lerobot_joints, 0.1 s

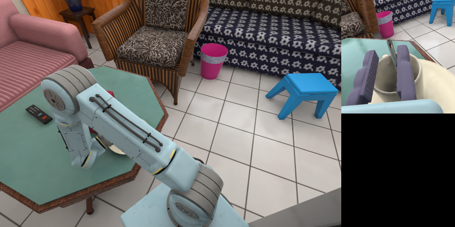R joints -21 55 12 120 -122 135 -52, 453 26 593, 15 -99 9, -99 -15 -1, 26. Torso joints 177. Base. Camera 1 137 1161, 51 -40 -76, -62 -78 0
{"j1.pos": -20.9, "j2.pos": 55.2, "j3.pos": 12.2, "j4.pos": 119.7, "j5.pos": -122.0, "j6.pos": 135.4, "j7.pos": -52.2, "grip.pos": 36, "t1.pos": 177.1, "forward.pos": 0.0, "left.pos": 0.0, "turn_left.pos": 0.0}

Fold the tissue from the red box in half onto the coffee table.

{"j1.pos": -24.2, "j2.pos": 51.3, "j3.pos": 11.8, "j4.pos": 119.0, "j5.pos": -119.8, "j6.pos": 136.0, "j7.pos": -56.5, "grip.pos": 45, "t1.pos": 177.1, "forward.pos": -0.1, "left.pos": 0.2, "turn_left.pos": 0.0}
